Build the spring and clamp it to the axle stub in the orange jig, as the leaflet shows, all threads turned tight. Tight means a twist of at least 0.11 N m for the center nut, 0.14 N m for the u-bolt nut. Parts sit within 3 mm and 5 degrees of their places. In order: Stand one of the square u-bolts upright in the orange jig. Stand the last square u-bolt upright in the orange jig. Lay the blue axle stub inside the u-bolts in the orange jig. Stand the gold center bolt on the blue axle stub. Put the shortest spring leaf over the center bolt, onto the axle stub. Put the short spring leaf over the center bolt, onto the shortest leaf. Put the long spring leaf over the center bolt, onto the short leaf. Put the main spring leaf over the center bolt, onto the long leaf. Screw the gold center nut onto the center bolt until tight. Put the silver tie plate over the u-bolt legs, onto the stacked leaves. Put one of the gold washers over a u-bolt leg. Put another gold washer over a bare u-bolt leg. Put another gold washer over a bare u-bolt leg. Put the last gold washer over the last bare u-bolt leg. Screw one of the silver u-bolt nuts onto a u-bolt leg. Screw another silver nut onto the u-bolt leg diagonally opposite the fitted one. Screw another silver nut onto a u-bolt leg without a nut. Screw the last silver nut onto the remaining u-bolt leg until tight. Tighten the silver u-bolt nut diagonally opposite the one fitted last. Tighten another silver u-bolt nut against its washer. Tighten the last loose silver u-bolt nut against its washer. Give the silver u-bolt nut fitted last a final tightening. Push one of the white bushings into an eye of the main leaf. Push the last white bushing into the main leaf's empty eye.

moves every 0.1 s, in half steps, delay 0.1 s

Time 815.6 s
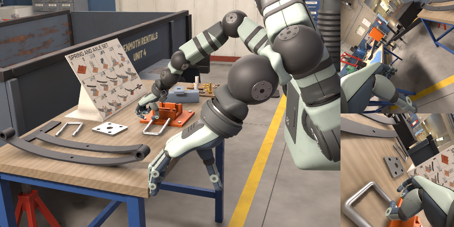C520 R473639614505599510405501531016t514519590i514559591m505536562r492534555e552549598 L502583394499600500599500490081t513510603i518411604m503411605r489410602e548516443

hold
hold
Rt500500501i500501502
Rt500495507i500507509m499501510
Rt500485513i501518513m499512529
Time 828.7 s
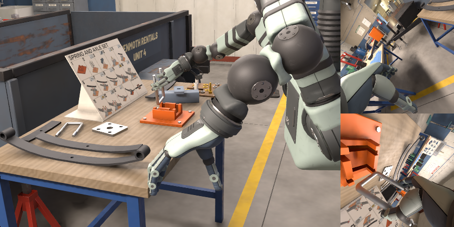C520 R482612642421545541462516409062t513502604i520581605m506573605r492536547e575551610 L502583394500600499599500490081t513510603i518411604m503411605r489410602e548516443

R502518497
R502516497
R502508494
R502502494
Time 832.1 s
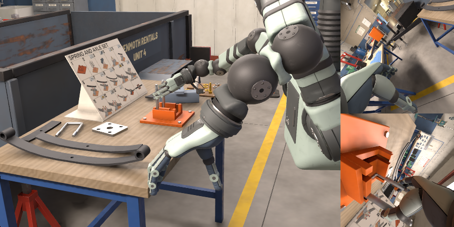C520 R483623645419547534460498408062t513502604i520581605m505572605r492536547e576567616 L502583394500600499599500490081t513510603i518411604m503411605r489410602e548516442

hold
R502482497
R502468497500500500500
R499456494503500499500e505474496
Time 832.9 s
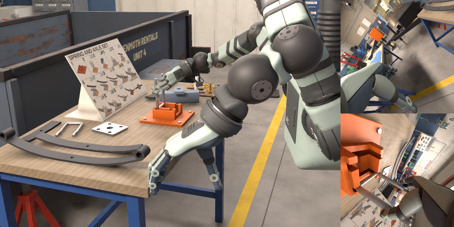C520 R482617645419547535461502408062t515501604i520581605m505572605r492536547e577559614 L502583394500600499599500490081t513510603i518411604m503411605r489410602e548516442

R501476491512498496500t500536494
R503486495508500498500
hold
R502496497
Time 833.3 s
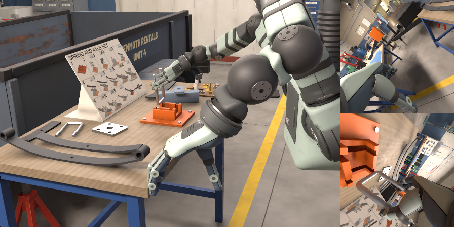C520 R482611643420546539463513408062t516502604i519581605m505572605r492536547e575552611 L502583394500600499599500490081t513510603i518411604m503411605r489410602e548516443

Rt498535495i499475500
R502496497501500498500
hold
hold
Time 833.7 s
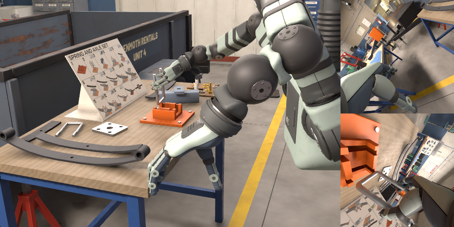C520 R482611643420546539463514408062t515502604i520581605m505572605r492536547e575552610 L502583394500600499599500490081t513510603i518411604m503411605r489410602e548516443

hold
R504498498505498503500
R504502498509496504500
R504510498508498503500
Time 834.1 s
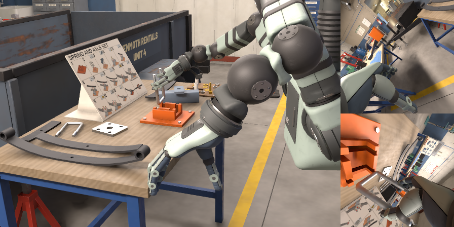C520 R482611643420545539463515408062t514502604i520581605m505572605r492536547e575552610 L502583394500600499599500490081t513510603i518411604m503411605r489410602e548516443

R503516499
R502520497
R502516497t499535495
R500508496
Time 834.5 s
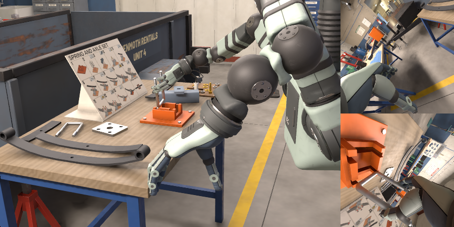C520 R482615643419543540464518408062t514502604i520581605m505572605r492536547e574553611 L502583394500600499599500490081t513510603i518411604m503411605r489410602e548516443

R502502494
R502500494499498502500
R502500497496498502500
R503500499493500503500
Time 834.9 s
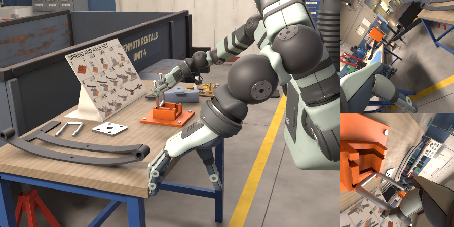C520 R482616642419543540464517408062t511502604i520581605m505572605r492536547e574554611 L502583394500600499599500490081t513510603i518411604m503411605r489410602e548516443

R505500503493500503500
R505500503494500501500
hold
Rt503535495m500488499
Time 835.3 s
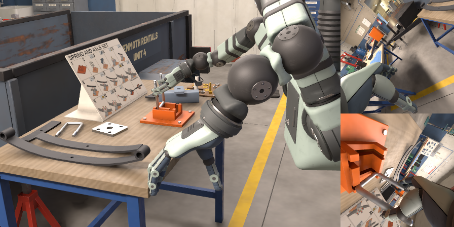C520 R482617643418543538463513408062t511502604i520581605m505573605r492536547e575557613 L502583394500600499599500490081t513510603i518411604m503411605r489410602e548516443

hold
hold
hold
Rt503535495
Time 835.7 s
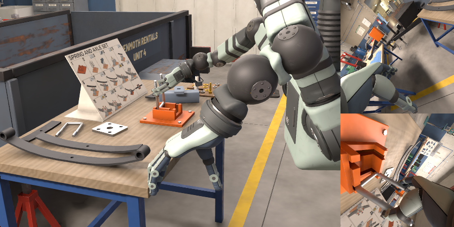C520 R482617643418543538464512408062t512502604i520581605m505573605r492536547e575557613 L502583394500600499599500490081t513510603i518411604m503411605r489410602e548516443

R502496497
hold
hold
R504496500492502502500
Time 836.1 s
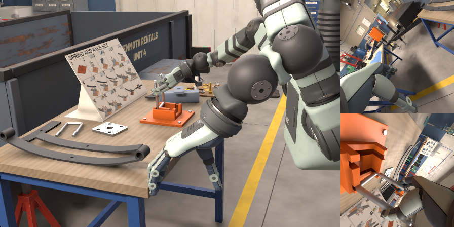C520 R482617643418543538464512408062t513502604i520581605m505572605r492536547e575557613 L502583394500600499599500490081t513510603i518411604m503411605r489410602e548516443

R504498505481506504500
R505502508478506505500
R506504509482502505500
R507504504490500505500
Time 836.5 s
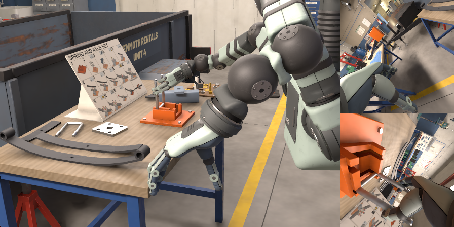C520 R482618644418546535461500408062t512502604i520581605m506572605r492536547e577561614 L502583394500600499599500490081t513510603i518411604m503411605r489410602e548516443

R506504499
R502500497t504535495
R502500497
R502498497
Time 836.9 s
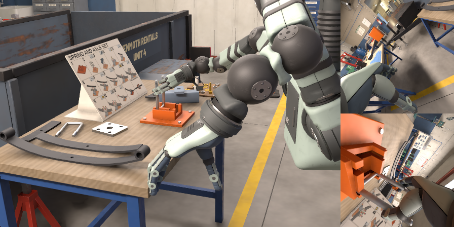C520 R483619645417545534461497408062t512502604i520581605m505572605r492536547e578565616 L502583394500600499599500490081t513510603i518411604m503411605r489410602e548516442

hold
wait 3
R502508497
R504520498
R504526498
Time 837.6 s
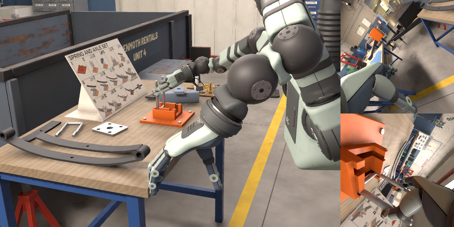C520 R482620645417545534461497408062t513502604i520581605m505572605r492536547e578566616 L502583394500600499599500490081t513510603i518411604m503411605r489410602e548516442

R504518498
R504508498
hold
hold
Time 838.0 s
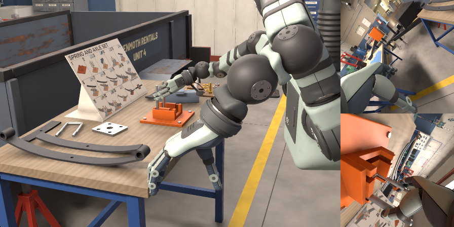C520 R483624645417545533461497408062t513502604i520581605m505572605r492536547e577569616 L502583394500600499599500490081t513510603i518411604m503411605r489410602e548516442

hold
Rt502518500i499487502m500494500
R502498497t499500500i500500501m500499500
Rt500499500i500501500m500501500
hold
Rt500501500m500501500
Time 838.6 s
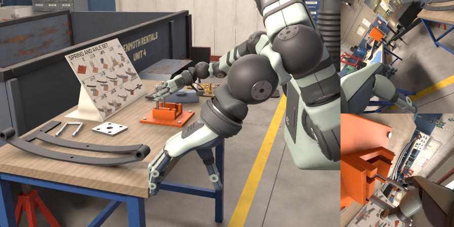C520 R483625645417545534461497408067t513499604i521583605m506574605r492536547e577570616 L502583394500600500599500490081t513510603i518411604m503411605r489410602e548516442

Rt500501500i499500500
R504496498t500496500i499503500m500505500
Rt500492500i499505500m500511500r500499504
Rt500490499m499516500r500498505
Rt500494499i500503499m500511500r500498506
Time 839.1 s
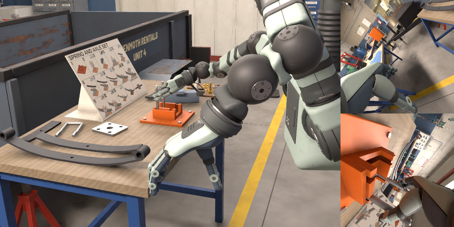C520 R483624645417545534461497408079t513493604i520588605m506582605r492535548e577569616 L502583394500600499599500490081t513510603i518411604m503411605r489410602e548516443

Rm500504500r500499505
Rt499500500r500500504
R504492498
R508480495
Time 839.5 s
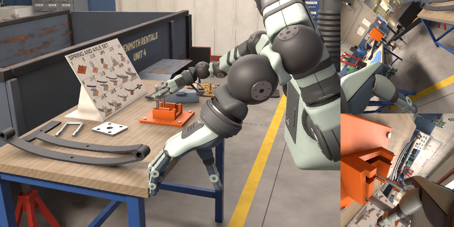C520 R483624645417545534461497408081t513489603i520588605m505589605r492534554e577569616 L502583394500600499599500490081t513510603i518411604m503411605r489410602e548516443

R513462494t500501500
R518444490
R524432489
R525430487
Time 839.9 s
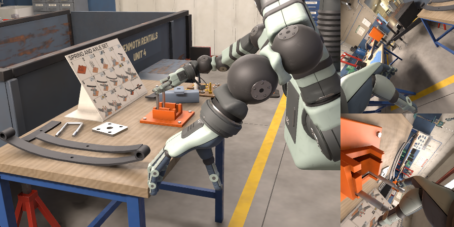C520 R485618644417545534461497408081t513491603i520586605m505589605r492534555e579563615 L502583394500600499599500490081t513510603i518411604m503411605r489410602e548516443

R524442489e502450482
R517458492i500503499e494464484
R508476495i500502499e494482491
R504488498
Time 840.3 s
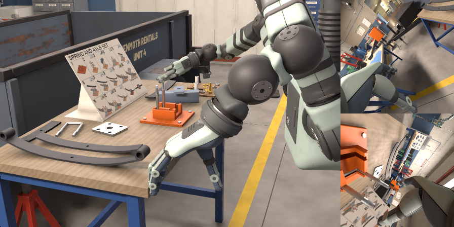C520 R489605642417545534461497408081t513490603i520587605m505589605r492534555e581552612 L502583394499600500599500490081t513510603i518411604m503411605r489410602e548516443

hold
hold
hold
Rm500499500
Ri498504499m499487500
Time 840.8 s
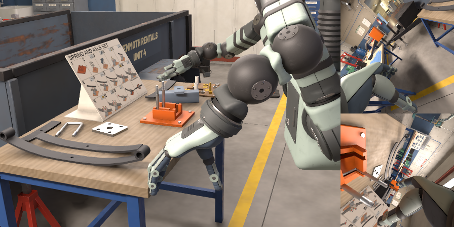C520 R489604643417545534461497408081t513490603i519585606m505589605r492534555e581551611 L502583394500600499599500490081t513510603i518411604m503411605r489410602e548516443

Rt500499500i496504498m498461487
Ri494504498m499454470
Rm501463460
Rm502483469
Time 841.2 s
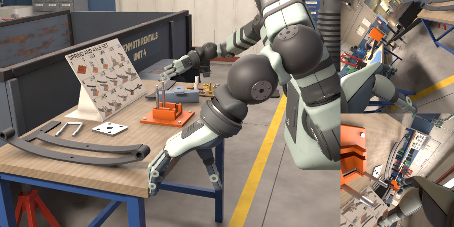C520 R489605643417545534461497408069t513489603i516588604m504553594r492534555e581551611 L502583394500600499599500490081t513510603i518411604m503411605r489410602e548516443

Ri499500500m501495484
hold
hold
R494498491498506496500t500503501i499491500m500500499
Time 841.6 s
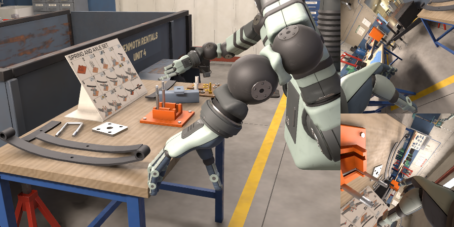C520 R489605643417545534461497408061t513489603i513589604m505537564r492534555e581551611 L502583394500600499599500490081t513510603i518411604m503411605r489410602e548516443

R485498483497512491500t500507501i499488496e474468478
R474498474493520486500t500509499i500486491e456452465
R466502468490528482500t500510495i500489488e454448456
R457502463488534478500t500511489i501490491
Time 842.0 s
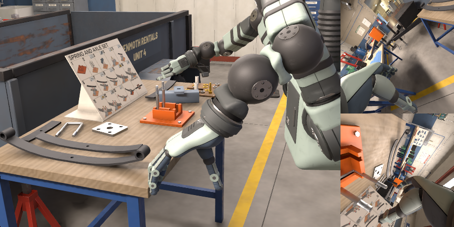C520 R486605640423551539453497412048t513496604i512576601m505537563r492534555e576545607 L502583394499600499599500490081t513510603i518411604m503411605r489410602e548516443

R454502461485536479500t500511487i501490495
R454502461482536479500t500510490i501490498
R454504461480536480500t501510495i501495500
R453502462480536480500t501511498i500495500
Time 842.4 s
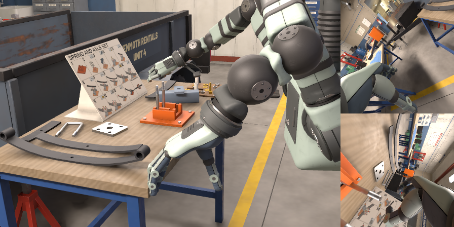C520 R477607633445567550432497427028t513509592i514564591m505537563r492534555e566536597 L502583394500600499599500490081t513510603i518411604m503411605r489410602e548516443

R453502462479538481500t500505500i500496500
R452502464478538483500t500502500i500497500
R453504465475538487500
R453504465474538488500t501501500
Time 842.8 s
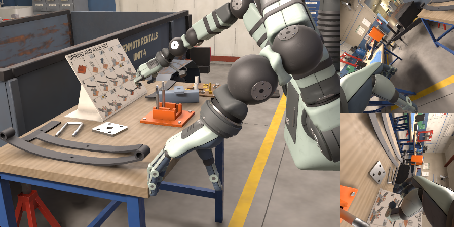C520 R468609625469581550414499449017t513517591i514558591m505537563r492534555e556533587 L502583394500600499599500490081t513510603i518411604m503411605r489410602e548516443

R455504466476538489500t501503500
R455504466475536491500t500503499i500496499m500500499
R454504468473536494500t500501500i500499500m500499500
R454506468472538496500t500501500i500499500
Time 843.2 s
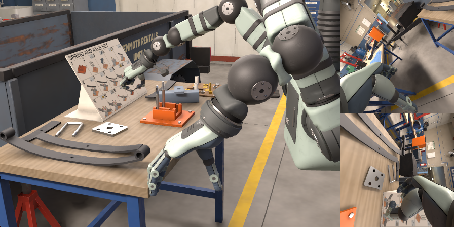C520 R458610618489591540403500475015t514519590i514558592m505537562r492534555e546536581 L502583394500600500599500490081t513510603i518411604m503411605r489410602e548516443

R454506468472538496500t500501500i500502500
R456506469472536499500t500501500
R456506469473536502500i500501500m500501500
R457514470472536503500
